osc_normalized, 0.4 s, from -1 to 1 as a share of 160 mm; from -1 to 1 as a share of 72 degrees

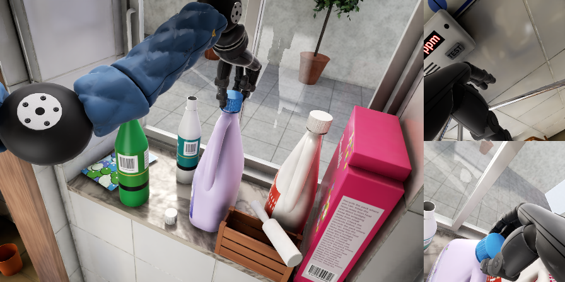R 533 -628 358, 0 0 -100, 96 -27 0, 39, tips 17 19 123, 26 73 125, 6 74 124, -13 40 60. L 477 251 477, 0 0 -100, -100 0 0, 96, tips 17 13 122, 29 -106 123, 6 -107 125, -18 -107 121. Camera -23 -793 630, 78 28 -56, 40 -91 11

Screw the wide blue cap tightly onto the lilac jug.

[0.008, -0.001, -0.105, 0.008, 0.015, -0.309, 0.52, 0.008, 0.077, -0.044, -0.006, -0.040, -0.020, 0.000, -0.030, -0.016, 0.000, 0.006, -0.009, -0.002, 0.016, -0.002, 0.000, 0.000, 0.000, -1.00, 0.000, 0.000, 0.000, 0.000, 0.000, 0.000, 0.000, 0.000, 0.000, 0.000, 0.000, 0.000]
